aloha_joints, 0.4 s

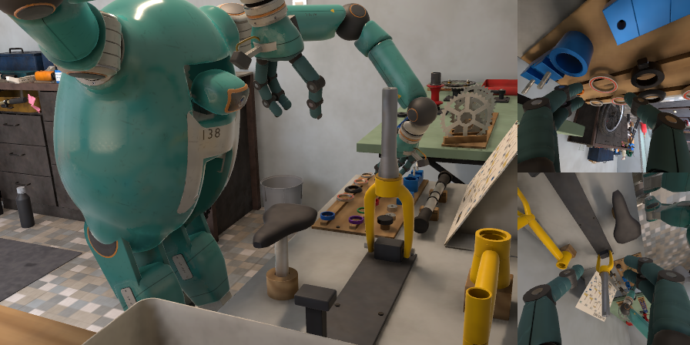R joints 105 82 -71 127 111 -70 -91, 384 -143 362, 12 33 -94, -94 34 0, 58, tips 0 -38 146, 12 37 147, -12 37 147. L joints 85 71 -115 83 -86 76 -90, 358 507 51, -44 36 -83, -51 -85 -10, 59, tips 0 38 145, 12 -37 147, -12 -37 147. Torso joints 464. Base. Camera 743 -920 522, -47 83 -30, 88 47 -6
[1.492, 1.238, -2.002, 1.445, -1.503, 1.322, -1.576, 0.46, 0.000, 0.038, 0.145, 0.012, -0.037, 0.147, -0.012, -0.037, 0.147, 1.841, 1.440, -1.241, 2.219, 1.945, -1.223, -1.591, 0.46, 0.000, -0.038, 0.146, 0.012, 0.037, 0.147, -0.012, 0.037, 0.147, 0.464, 0.000, 0.000, 0.000]

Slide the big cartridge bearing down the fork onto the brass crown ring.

[1.466, 1.236, -2.004, 1.435, -1.514, 1.296, -1.577, 0.46, 0.000, 0.039, 0.145, 0.012, -0.037, 0.147, -0.012, -0.038, 0.147, 1.842, 1.439, -1.241, 2.220, 1.944, -1.223, -1.589, 0.46, 0.000, -0.038, 0.146, 0.012, 0.037, 0.147, -0.012, 0.037, 0.147, 0.464, 0.000, 0.000, 0.000]
